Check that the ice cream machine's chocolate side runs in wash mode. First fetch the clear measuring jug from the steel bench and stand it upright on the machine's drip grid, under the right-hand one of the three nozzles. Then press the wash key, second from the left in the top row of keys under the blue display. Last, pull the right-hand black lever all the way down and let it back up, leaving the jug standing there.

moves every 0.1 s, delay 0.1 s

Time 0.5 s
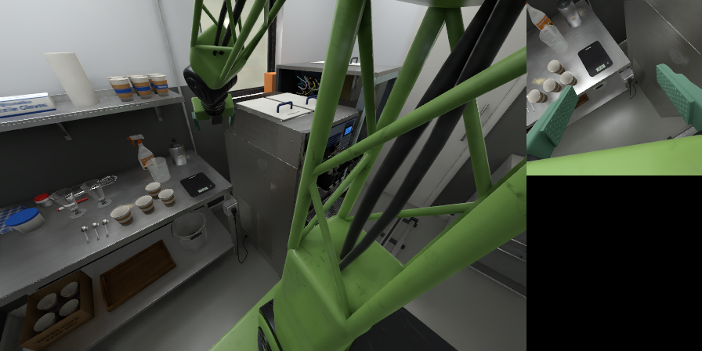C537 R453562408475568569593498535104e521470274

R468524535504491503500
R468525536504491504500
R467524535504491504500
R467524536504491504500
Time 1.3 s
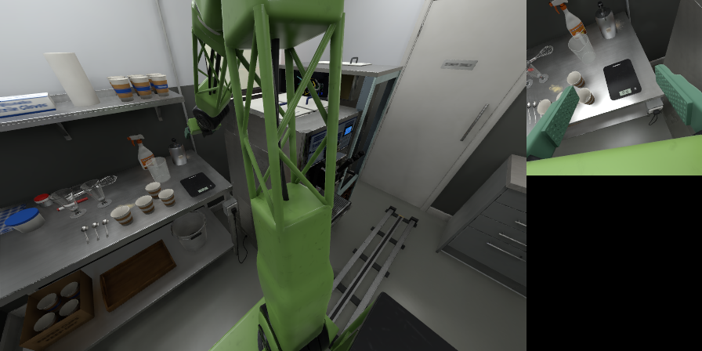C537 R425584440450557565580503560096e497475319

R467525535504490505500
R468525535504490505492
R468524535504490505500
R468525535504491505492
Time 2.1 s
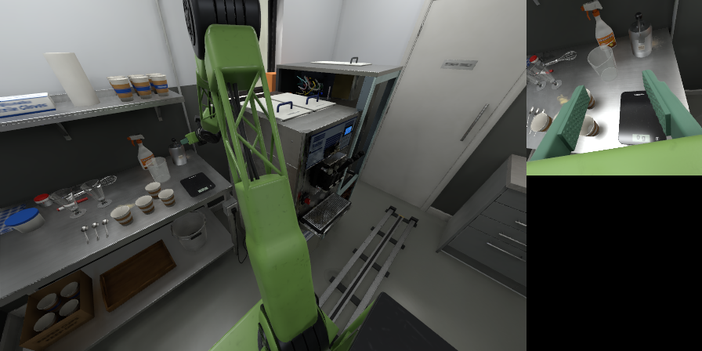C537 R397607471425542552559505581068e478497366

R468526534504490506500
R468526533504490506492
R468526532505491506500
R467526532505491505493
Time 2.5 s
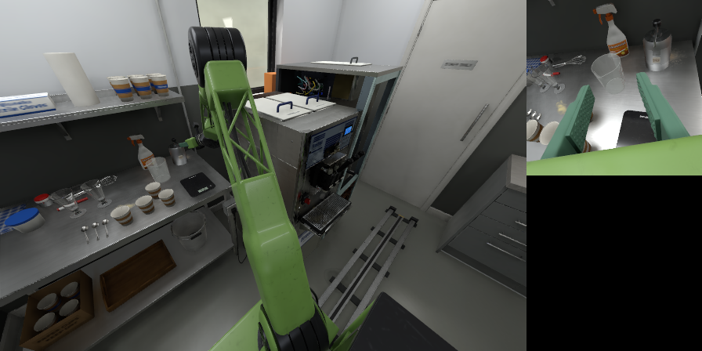C537 R383618485415532542546504589054e469514387

R466526531504491505500
R466526530504492505492
R465527528504493505500
R463526527504493505497
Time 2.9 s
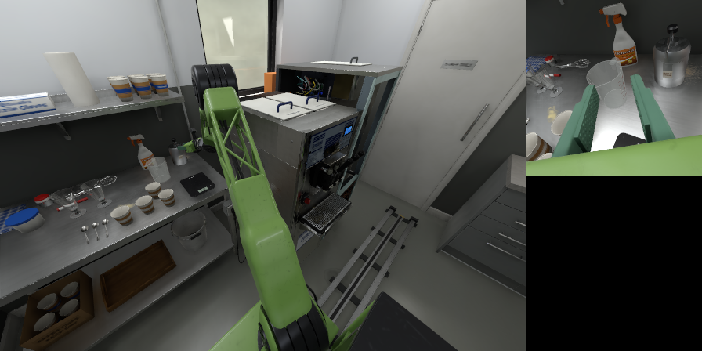C537 R367630499409524532534502594040e460534404

R461526525503494504500
R460525521502496503500
R464520515502498502500
R472514509
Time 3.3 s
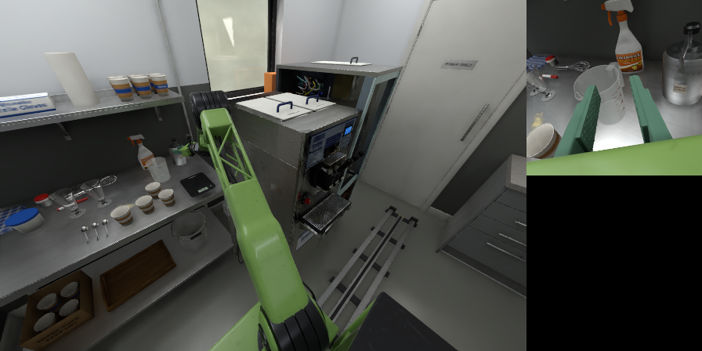C537 R351641508406520526527500596038e450553413

R483507504
hold
hold
hold
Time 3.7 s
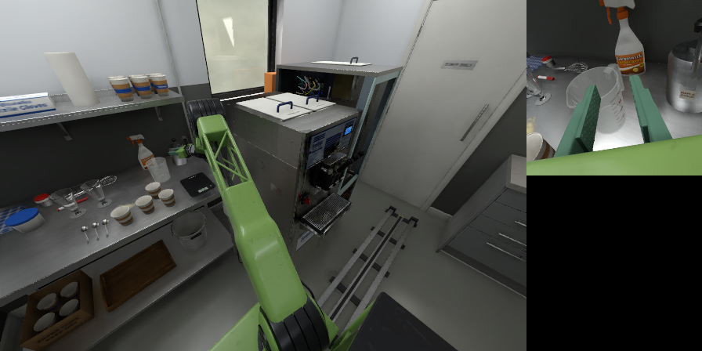C537 R347643509406519527527500596038e447556414

hold
R498500502498500498500
R496500503497500495500
R494500503496499492500
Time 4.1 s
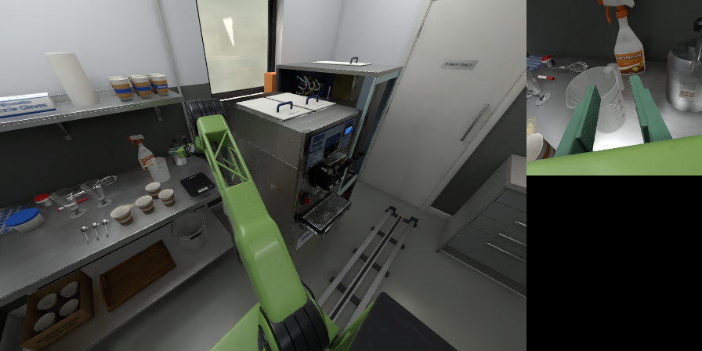C537 R346643510406523526527501596038e447556414

R493500502494499489500
R492500503494500488500
R491500502495500489500
R491503502495500490500
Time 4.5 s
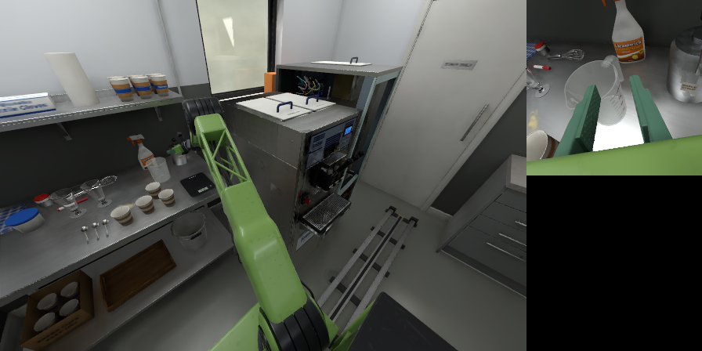C537 R342643511411540522527505596038e445555412

R490504502495501490500
R489505503496501490500
R488507503497501490500
R487510503497502491500
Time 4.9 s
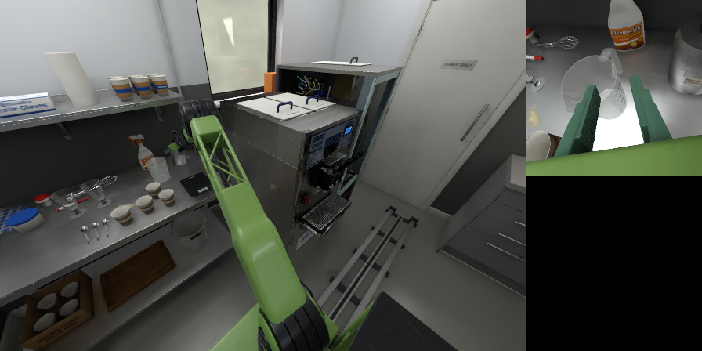C537 R337646512419554520528507596038e441557411

R484513503497502492500
R480519503498501493500
R477525505499501495500
R477527506499501497500
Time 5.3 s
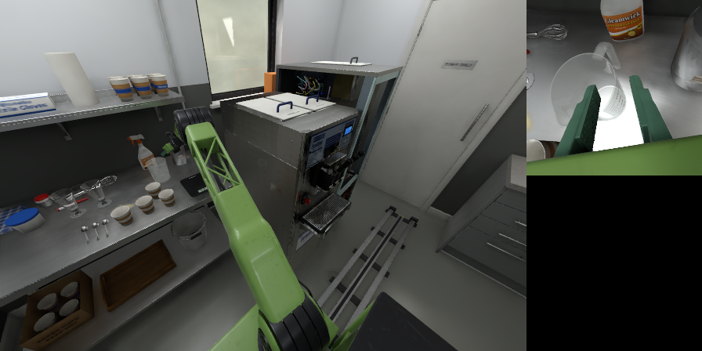C537 R329654514425563520531508595038e433566413

R479525506
R483521504
R486517503
R489513503
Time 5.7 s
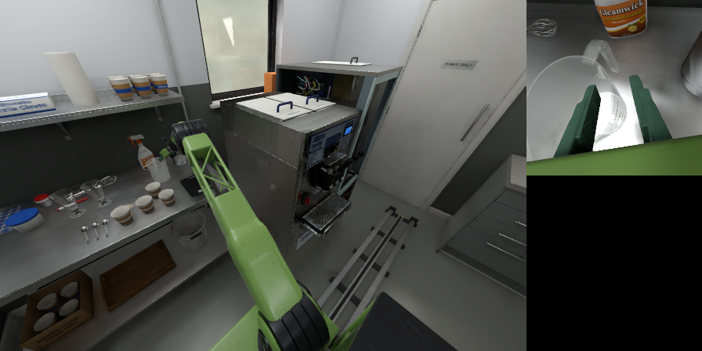C537 R321663516426564520532508595038e427578415

R491512503
R495506502
R498502500
hold
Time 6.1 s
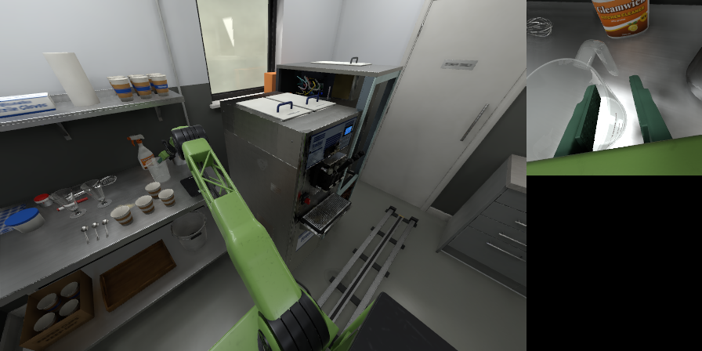C537 R319667517426564520532508595038e426582416

hold
R500500500500500500462
hold
hold
hold
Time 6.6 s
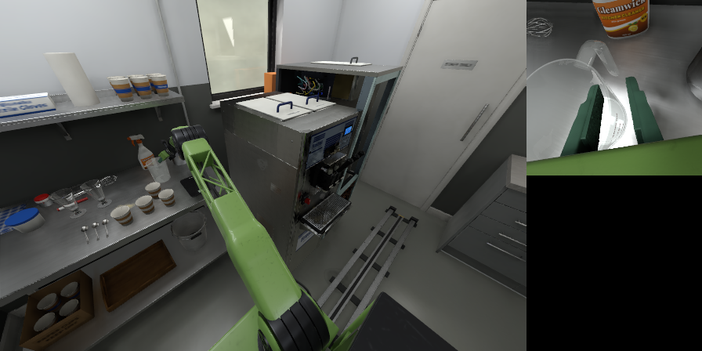C537 R319667516426564520532508595016e426582416

hold
hold
R500499499
R501492499
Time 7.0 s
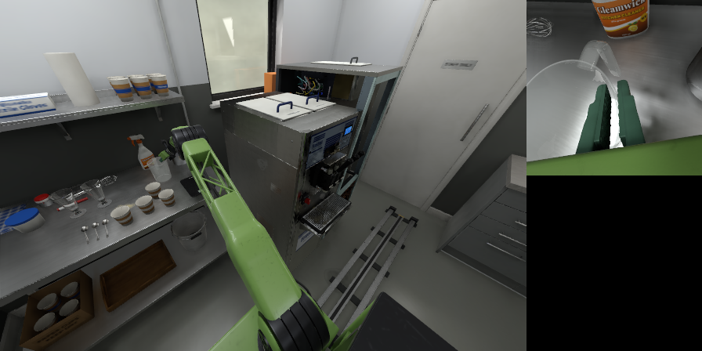C537 R319667516426564520532507595011e426582416

R502482498
R502471497
R503462496
R507456493
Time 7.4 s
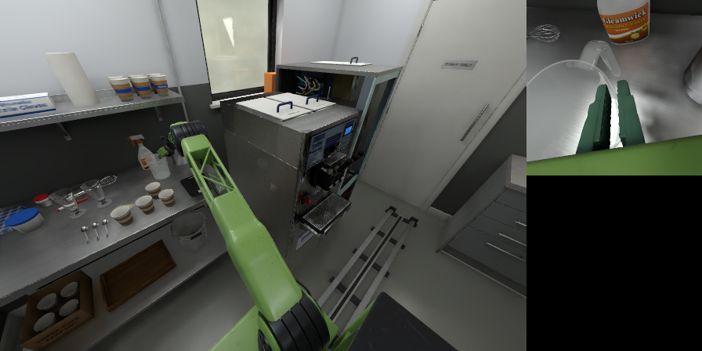C537 R319655515426564520532507595011e428574413

R511453488
R515457479
R519463471500499500500
R521470464500497500500
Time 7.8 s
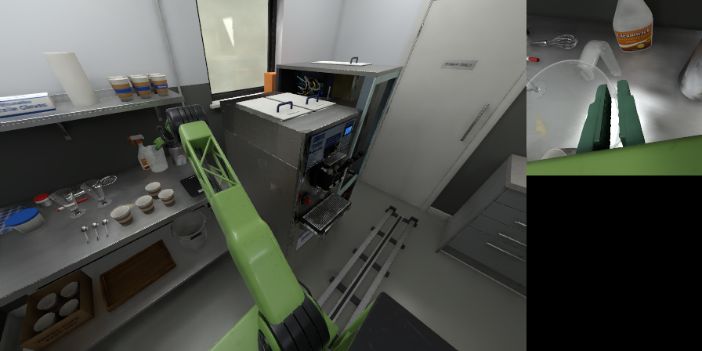C537 R326637506426564520531507595011e433554405

R521477459499496500500
R520483455499495499500
R520487453499494499500
R520491451499494500500
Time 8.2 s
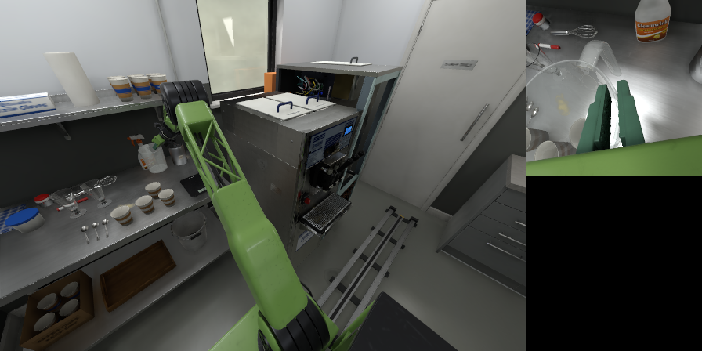C537 R335628487425564515525507597010e441535393

R520494451499495500500
R520496451499495499500
R520498451499494499500
R520500451499494500500
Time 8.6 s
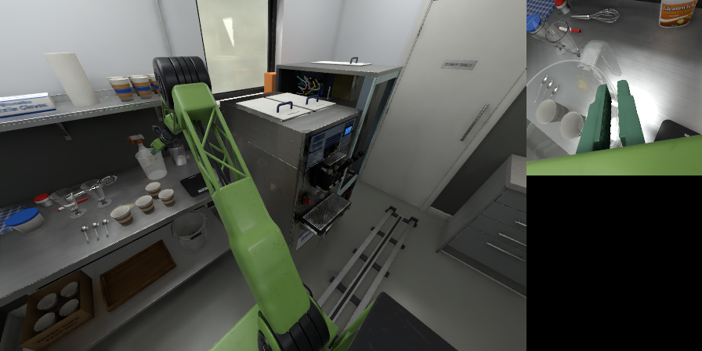C537 R344626465424564509518507598010e447520382

R520501451500494500500
R519502450500494499500
R519502450499494499500
R520503451499494500500
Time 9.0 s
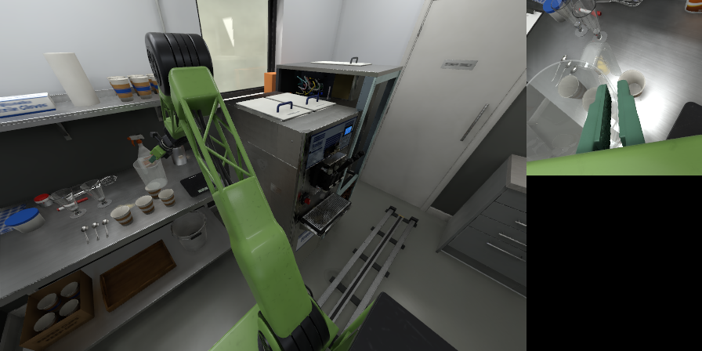C537 R352627443423564503510507599010e452510371

R520503451499494500500
R519504451499494500500
R519504451499495500500
R520506451499495500500
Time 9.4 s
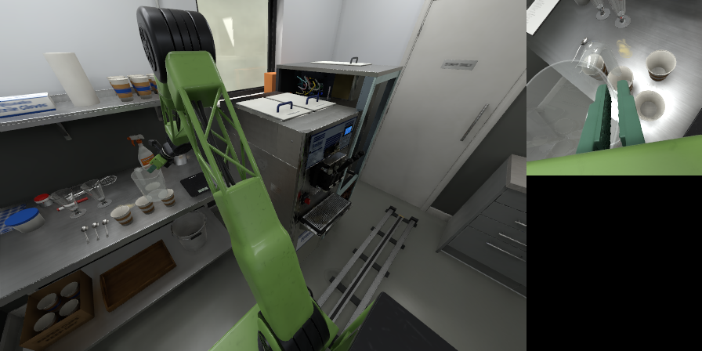C537 R361628422423564497502507600010e456502362

R520506451500494500500
R519507451500494499500
R519507451499495499500
R519508451499495500500
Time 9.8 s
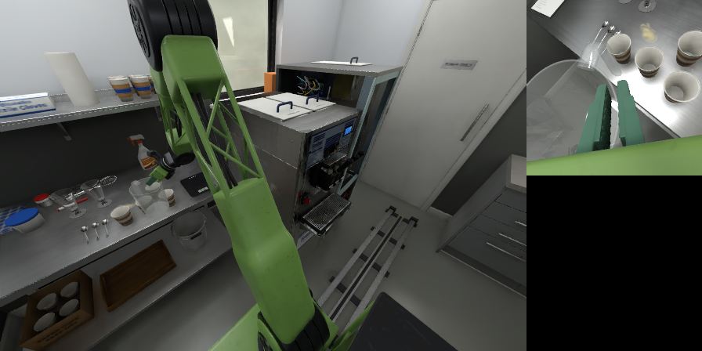C537 R369631400424564491495507600010e459496354

R519509452499494500500
R519512452499494500500
R519514452499494500500
R519515453500494500500
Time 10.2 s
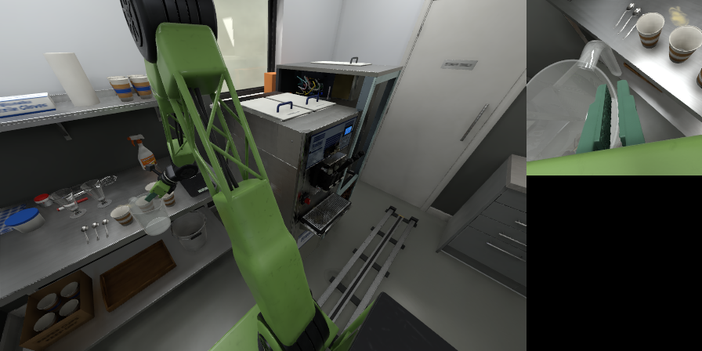C537 R378636379424563485487507599010e460493348

R519517454500494499500
R518519455499495499500
R516518457499495500500
R513514466500495500500
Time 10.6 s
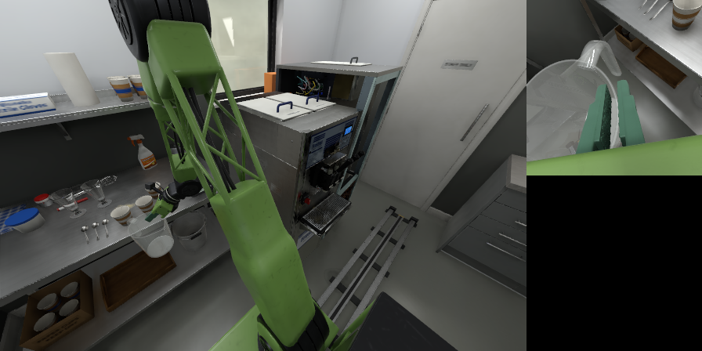C537 R385643359426564480479507598010e457493346

R509510477
R505505489499498499500
R501502497
R500500500
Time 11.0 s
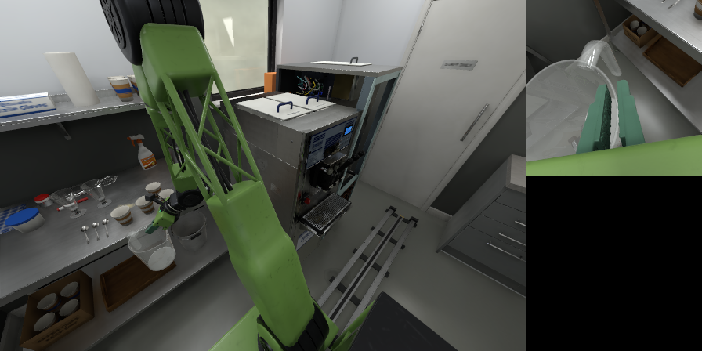C537 R388646353427564477476507597010e455494346

hold
hold
B500501496
B500503489
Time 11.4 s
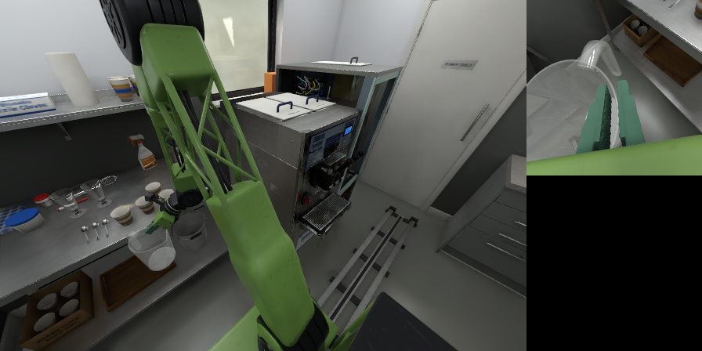C537 R388646353427564477476507597010e455494346

B500505482
B500507474
B500509467
B499511460
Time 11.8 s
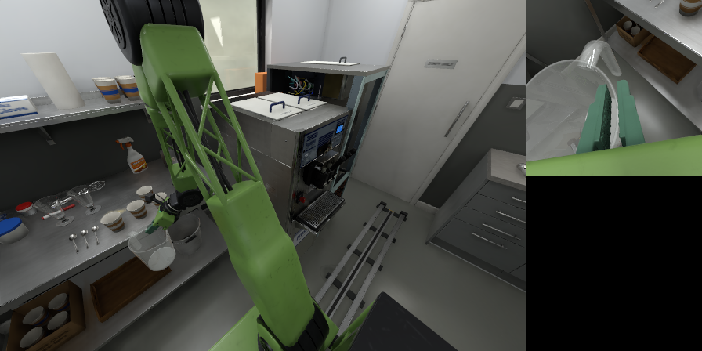C537 R388646353427564477476507597010e455494346

B499513454
B499515448
B497517442
B496518436
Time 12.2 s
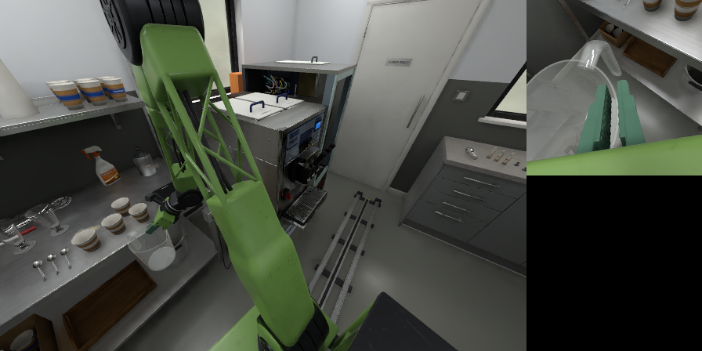C537 R388646353427564477476507597010e455494346

B495520432
B493522428
B492523425
B491523422
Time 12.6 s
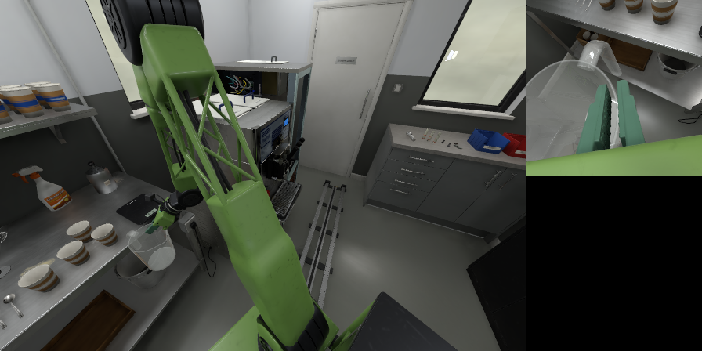C537 R388646353427564477476507597010e455494346

B488523420
B486523419
B485523418
B484521418
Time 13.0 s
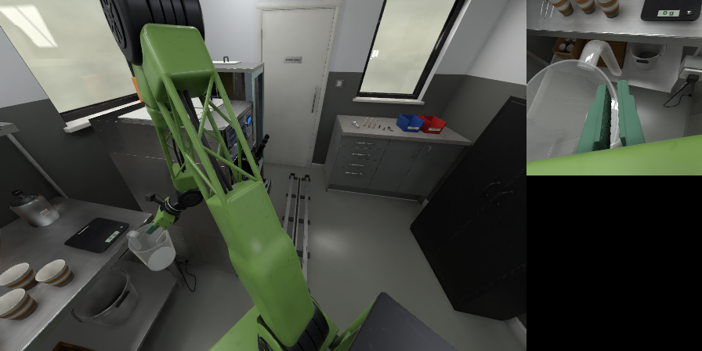C537 R388646353427564477476507597010e455494346

B483520419
B482518421
B481516423
B482515426
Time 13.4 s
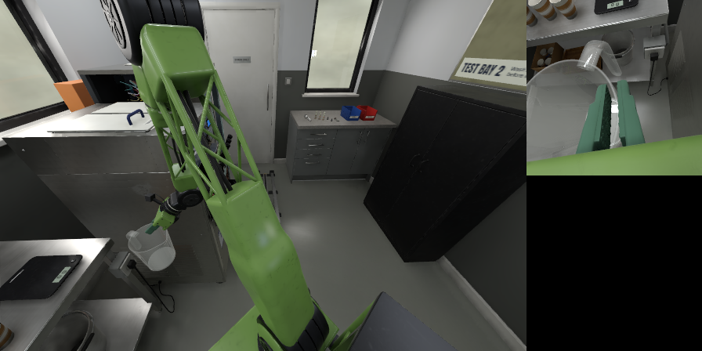C537 R388646353427564477476507597010e455494346

B482513429
B482510433
B484509438
B486508443
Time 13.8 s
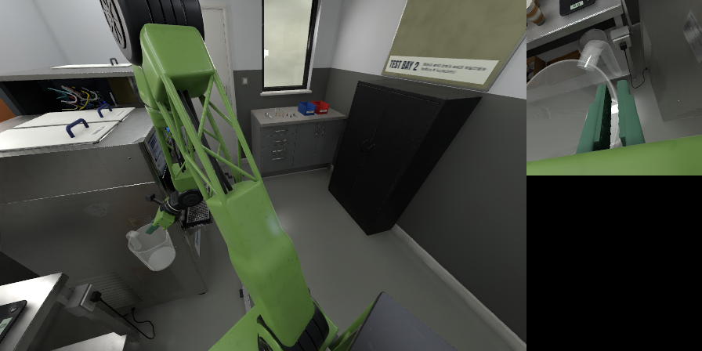C537 R388646353427564477476507597010e455494346

B487505449
B488504455
B490503462
B492502469
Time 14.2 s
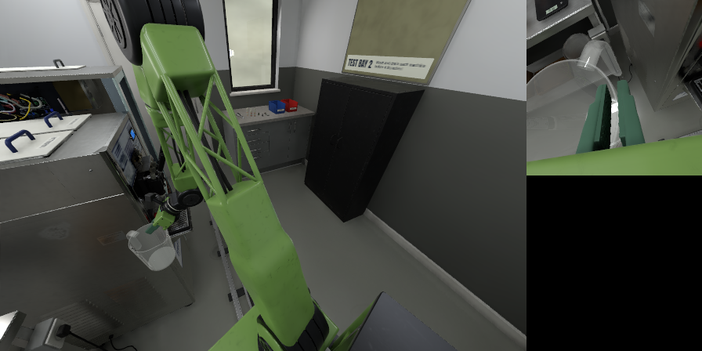C537 R388646353427564477476507597010e455494346

B494502476
B496501484
B498500491
hold
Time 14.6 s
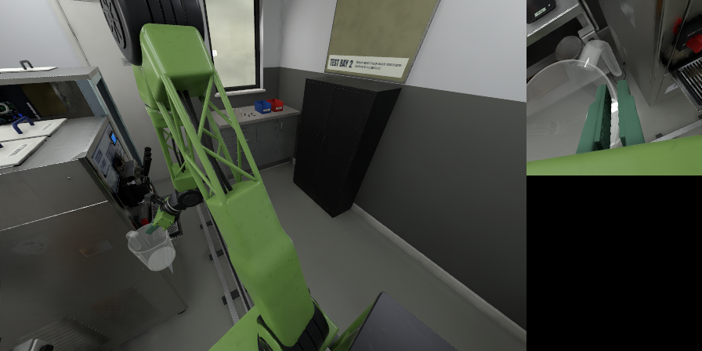C537 R388646353427564477476507597010e455494346

hold
hold
hold
R500502509500501500500
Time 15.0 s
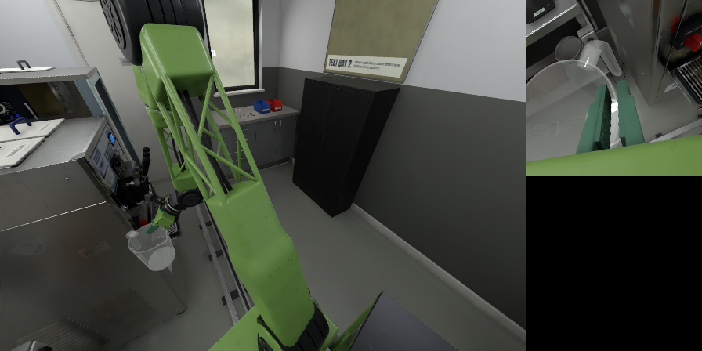C537 R388646353427564477476507597010e455494346

R499505520499503500500
R498508534499505500500
R497509543499506501500
R498510548499506501500
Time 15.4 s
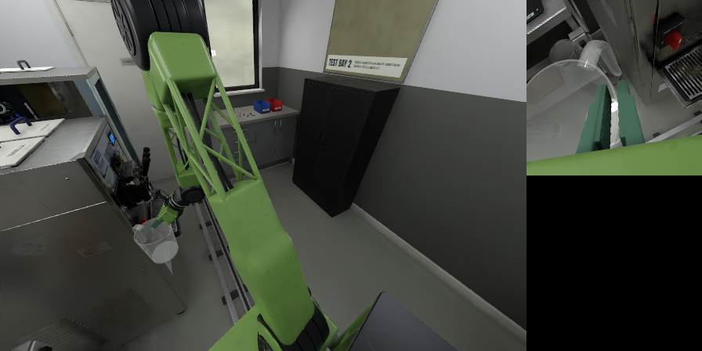C537 R387649366425564481482508598010e455498354

R498511549500507500500
R498511548500507500500
R498511548500507500500
R497511550500507500500
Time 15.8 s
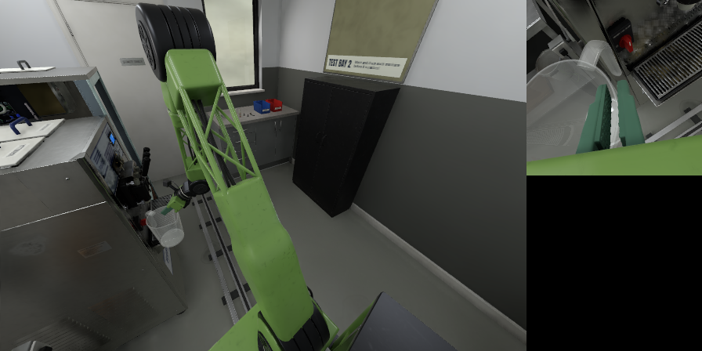C537 R386654388423563488492509599010e456505366

R497511549500507500500
R497512549500507500500
R496512548500507500500
R495512548500507500500
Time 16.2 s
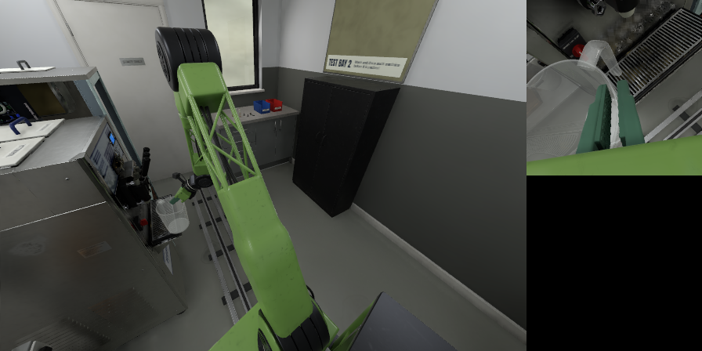C537 R385660410423563496502509600010e456512377

R495512548501506500500
R494512549501507500500
R492513548500507500500
R489513546500507500500
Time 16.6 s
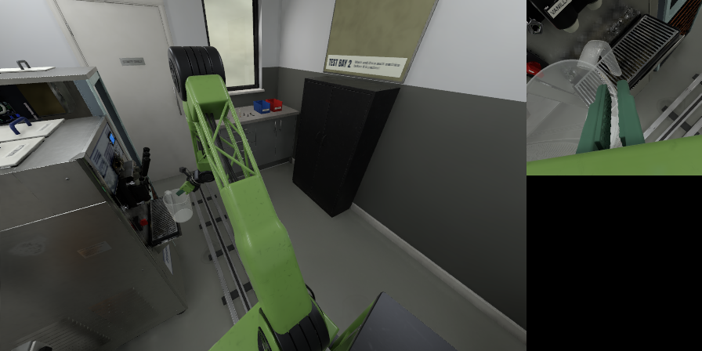C537 R382665431423563503511508599010e455520388

R486514546500506500500
R483514545500506500500
R479514542500506500500
R470514533500505500500
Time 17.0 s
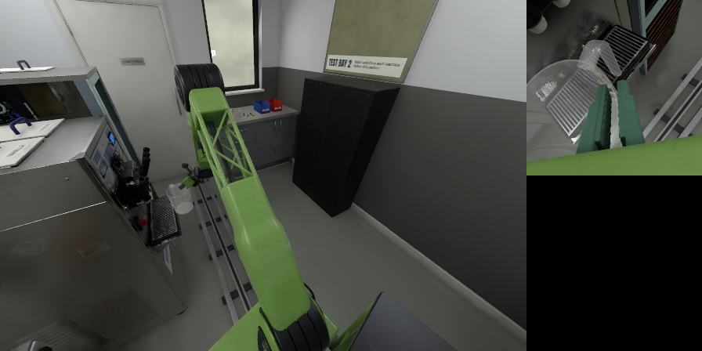C537 R375672451423564510520509598010e451531396

R462514523501504500500
R456511511
R453508502
R455504499
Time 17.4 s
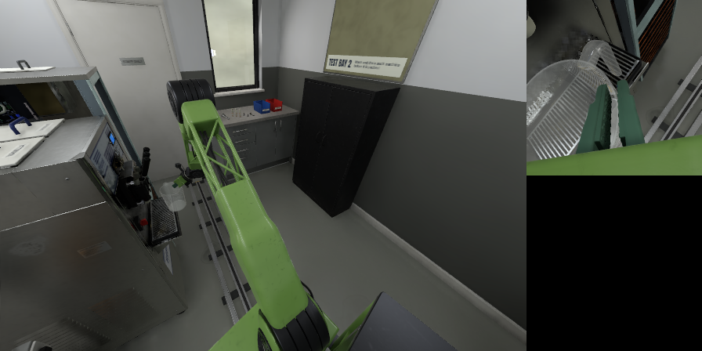C537 R357677458424564513523508597010e440540398

R460503499
R469500499
R479499499
R484500498
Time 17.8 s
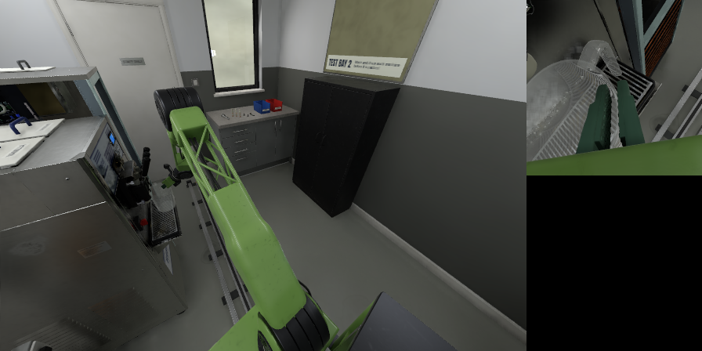C537 R343678458424564513523508597010e432544396

R484500497
R484502497
R486503496
R490507497
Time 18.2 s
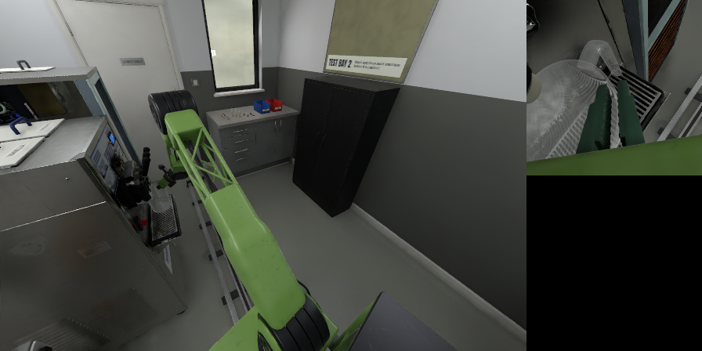C537 R336679457424564513523508597010e428546394

R494509498
R498507499
hold
hold
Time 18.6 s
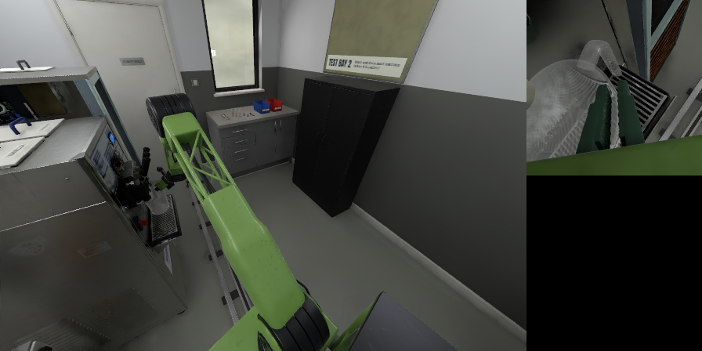C537 R335681456424564513523508597010e426548395

hold
R500500500
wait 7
R500500500500500500527
hold
hold
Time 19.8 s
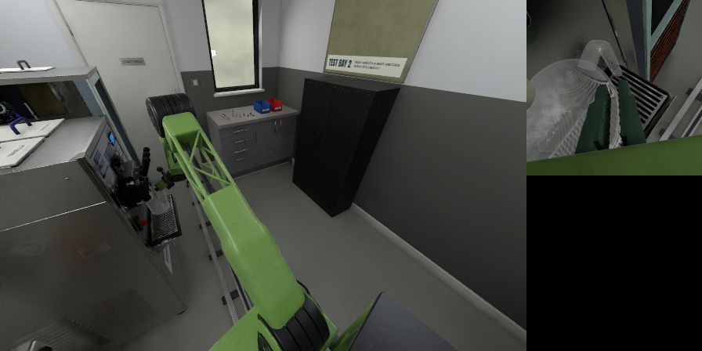C537 R335681456424564513523508597022e426548395

hold
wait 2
R501499500
R507494499
R514489498
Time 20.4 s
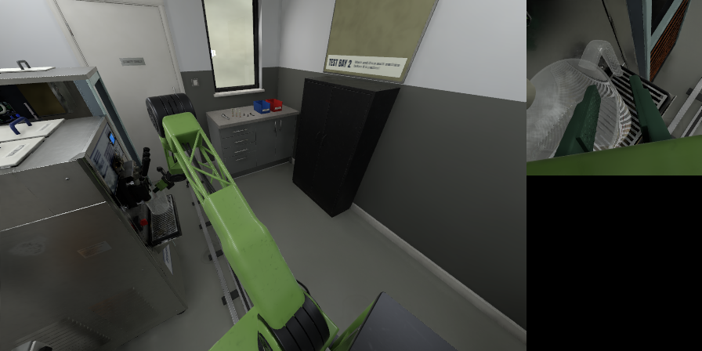C537 R335681456424564513523508597037e427547394

R521483497
R525478496500499501500
R528469497500498501500
R529463500500497501497
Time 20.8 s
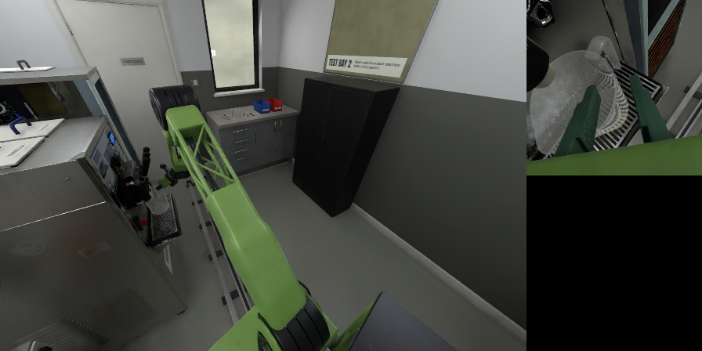C537 R345673454423563513522508597037e436537392

R524457503501494502500
R516454507502491503492
R509452511502489503500
R503451513501488503493
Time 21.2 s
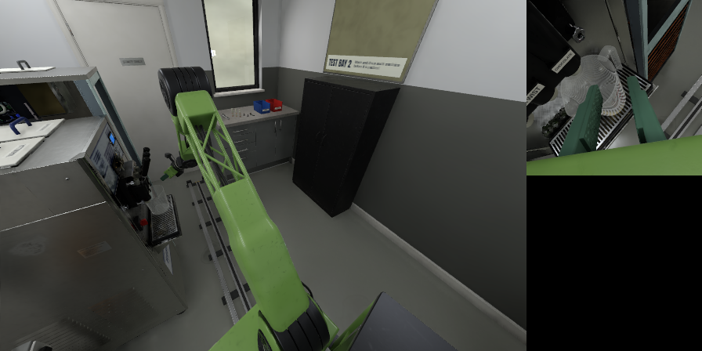C537 R354653457420560506512506599027e447527390

R498451513501487504500
R494452512502486504492
R490452511502485503500
R486452508501484502494
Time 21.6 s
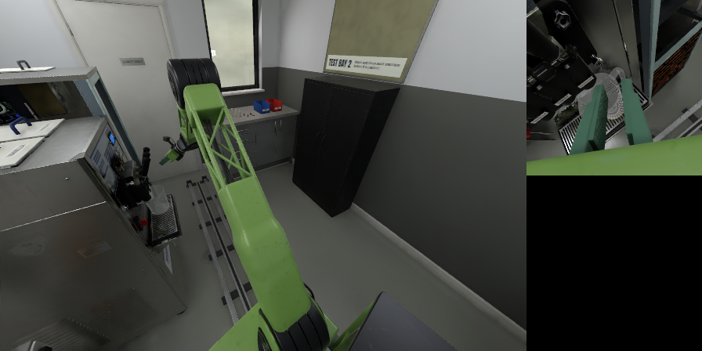C537 R353631462418556491492503600014e452524390

R481455503501484502500
R476457497501484502493
R470461489501484501500
R466469483501485500500
